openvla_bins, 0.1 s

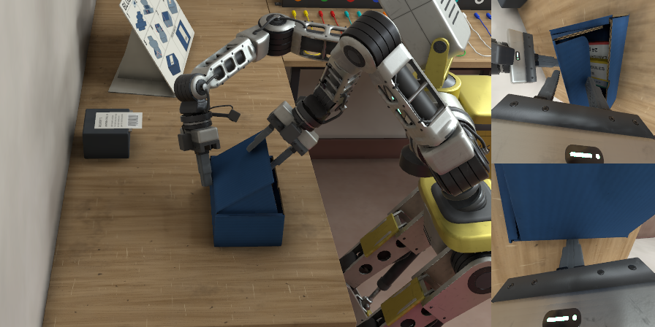R -87 38 1732, 14 97 18, 43 11 -90, 0. L 35 -16 1712, -70 63 33, 69 72 10, 50. Base. Camera 1093, 5 -82 -57

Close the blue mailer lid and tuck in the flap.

128 128 128 128 128 128 0 129 129 130 128 133 119 116 128 128 128
